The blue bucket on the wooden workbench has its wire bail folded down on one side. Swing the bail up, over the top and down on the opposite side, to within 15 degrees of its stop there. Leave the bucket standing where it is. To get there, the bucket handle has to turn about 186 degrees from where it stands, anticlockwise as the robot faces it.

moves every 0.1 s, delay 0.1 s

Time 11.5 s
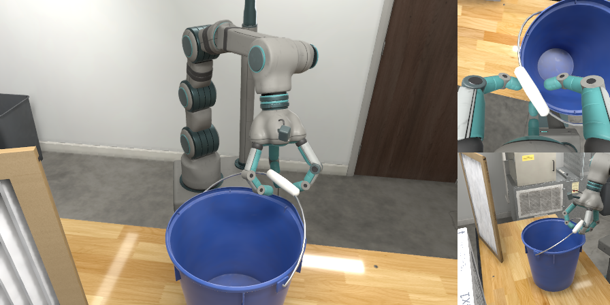C532 R532630406509592462413526541046t500467661i528516661m472516661e480578528

R510536507
R506533504499500501500
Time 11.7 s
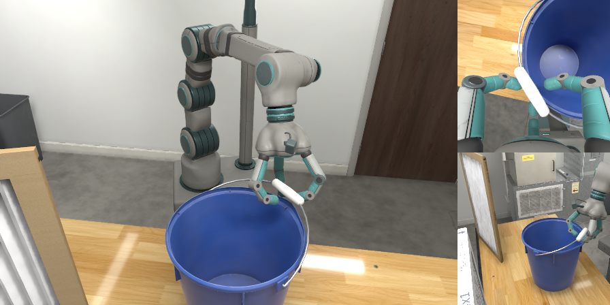C532 R534637407508592462413525542046t500467661i528516661m472516661e480578529

R503530502
R501524501
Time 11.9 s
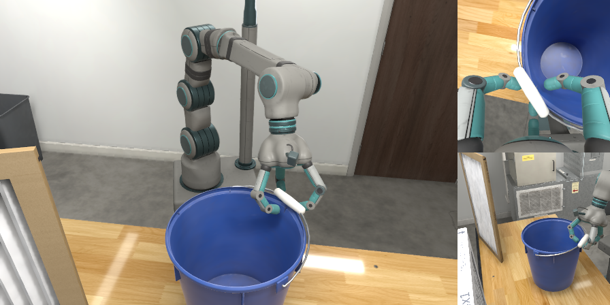C532 R535642407508592461412525541046t500467661i528516661m472516661e479578530

R500519501500500501500
R500511500
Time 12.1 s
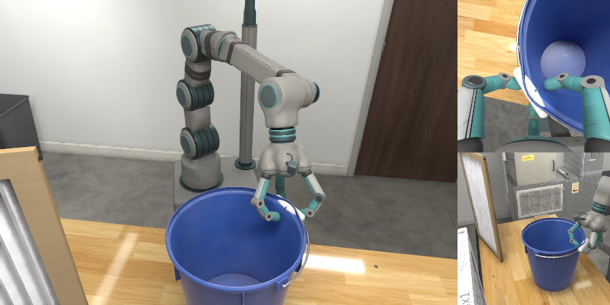C532 R535647407507592461412524541046t500467661i528516661m472516661e479579530

R500505500t500501500
hold
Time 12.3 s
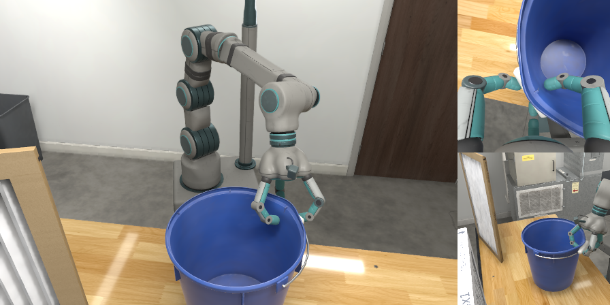C532 R535648407507592461412524541046t500467661i528516661m472516661e480579530

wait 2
R500499500t500495508i511506517m489506517
R500496500t500478518i518511517m482511517
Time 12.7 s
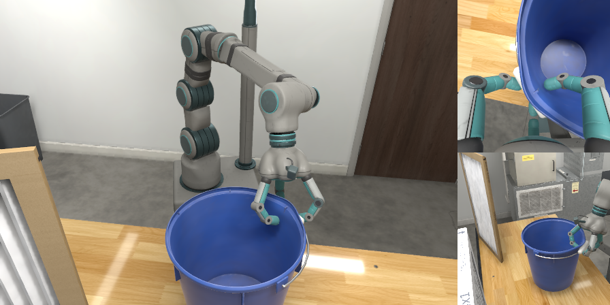C532 R535648407507592461412524541049t500467662i530517664m470517665e480579530

R501488501
R502479501i510506505m490506505
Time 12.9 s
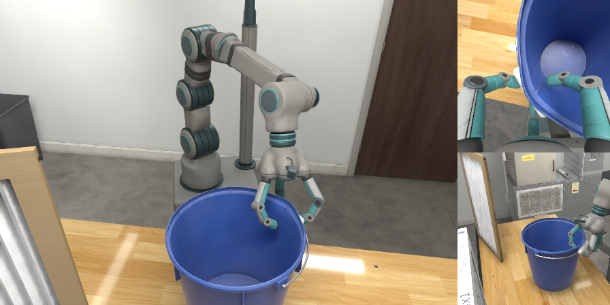C532 R535647408507592461412524541073t500455674i541524676m459524676e479579530

R501470501
R501463501i502501501m498501501
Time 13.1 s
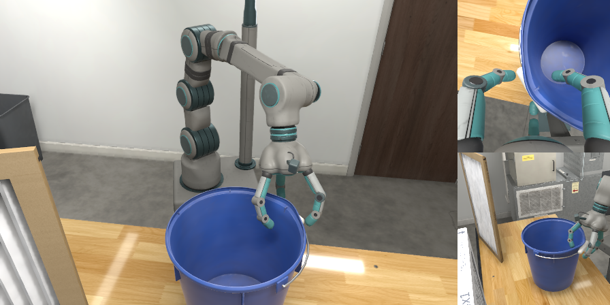C532 R535642408507592461412524541088t500447679i546527678m454527679e479578530

R500457502t500499500
R498455505t500499500
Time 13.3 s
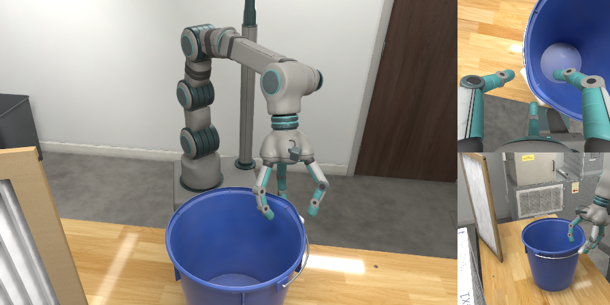C532 R536633408507592461412524541090t500446679i547528679m452528679e480578530

R495454511
R493456517
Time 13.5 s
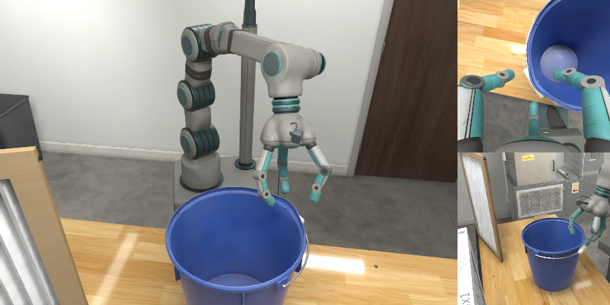C532 R535623410507592461412524541090t500445679i547527679m453528679e479578530

R490463522
R489472524
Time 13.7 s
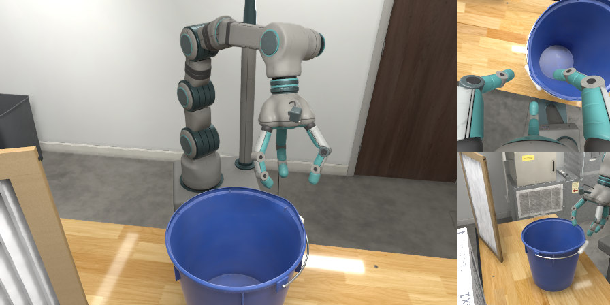C532 R533613414507592461412524541090t500445679i547527679m453528679e477577533

R491484518
R495494510
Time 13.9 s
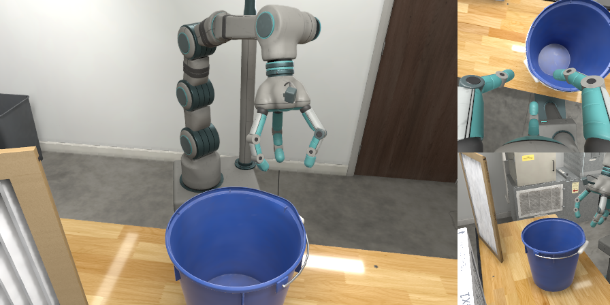C532 R531608419507592461412525541090t500445679i547527679m453528679e475577536

R498499504
hold
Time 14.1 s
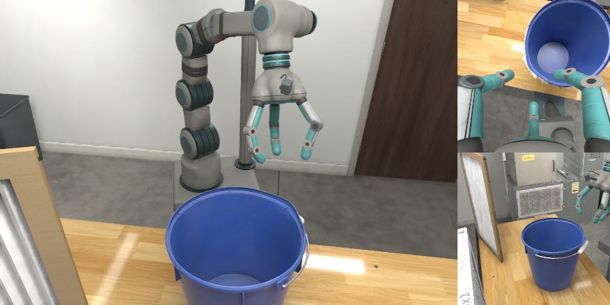C532 R530607421507592461412524541090t500445679i547527679m453528679e474577537

hold
hold
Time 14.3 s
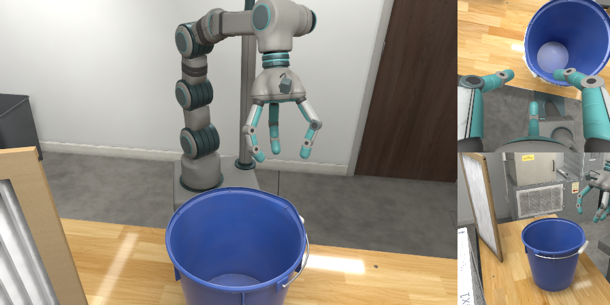C532 R530607421507592461412524541090t500445679i547527679m453528679e474577537

hold
hold
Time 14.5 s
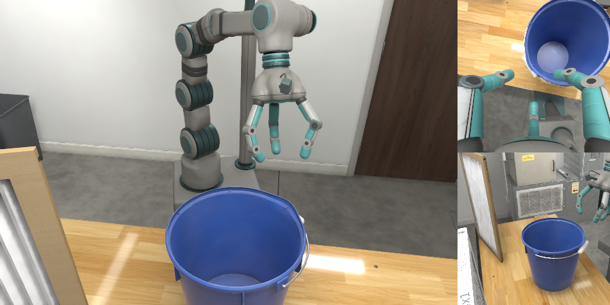C532 R530607421507592461412524541090t500445679i547527679m453528679e475577537

hold
hold
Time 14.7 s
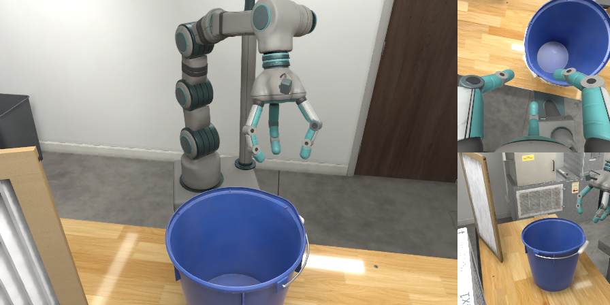C532 R530607421507592461412524541090t500445679i547527679m453528679e475577537

hold
hold
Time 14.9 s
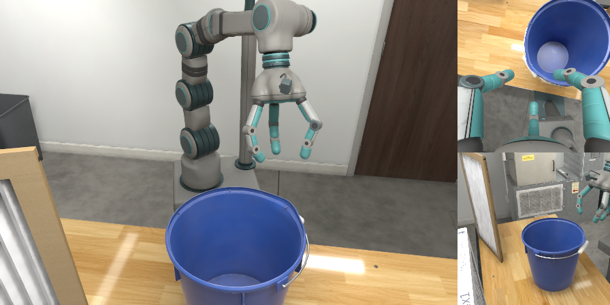C532 R530607421507592461412524541090t500445679i547527679m453528679e475577537

done
